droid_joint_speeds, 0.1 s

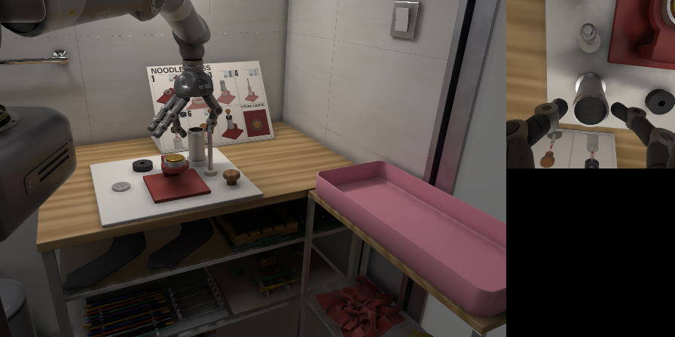R joints 21 78 29 38 -54 81 -143, 805 -156 122, 0 0 -100, -47 88 0, 60, tips 0 -44 176, 30 124 158, 0 39 178, -30 124 157. Torso joints 882. Base. Camera -340 -330 497, 92 0 -40, 1 -100 2

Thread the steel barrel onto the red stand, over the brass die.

[-0.02, 0.06, -0.01, -0.05, 0.00, -0.02, 0.00, 0.61, 0.000, 0.000, 0.000, 0.000, 0.013, -0.004, 0.000, 0.041, -0.003, 0.000, 0.012, -0.019, 0.000, 0.000, 0.000, 0.00]
